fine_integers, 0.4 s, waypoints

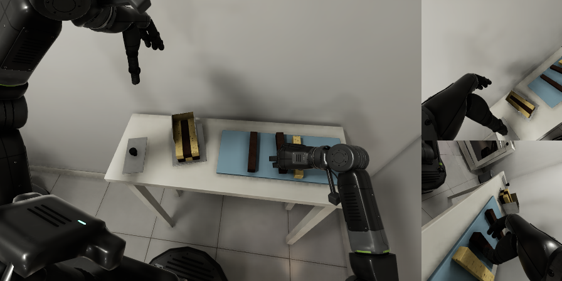R 516 -322 65, 49 11 -87, -21 98 0, 30, tips 15 24 125, 24 70 126, 6 69 125, -10 40 66, -21 39 59. L 474 35 441, 0 0 -100, -100 0 0, 96, tips 15 12 123, 21 -106 124, 4 -106 125, -13 -107 122, -28 -104 102. Base. Camera 115 -240 742, 52 22 -83, 28 -96 -8
51576,-32211,6461,-2756,26050,765,3021,1514,2437,12471,2396,6977,12551,641,6939,12546,-995,4024,6610,-2133,3870,5931,47385,3503,44127,22217,-22211,-42,9600,1504,1197,12309,2111,-10565,12424,396,-10618,12530,-1255,-10691,12154,-2815,-10437,10222,0,0,0

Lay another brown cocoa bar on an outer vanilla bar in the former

51524,-32164,4323,-2753,26046,767,2825,1508,2640,12472,2397,6825,12552,642,6786,12547,-1000,4039,6617,-2104,3870,5932,47391,3526,44118,22215,-22206,-28,9600,1502,1196,12309,2111,-10564,12424,395,-10618,12530,-1256,-10691,12154,-2815,-10437,10222,-29,78,3
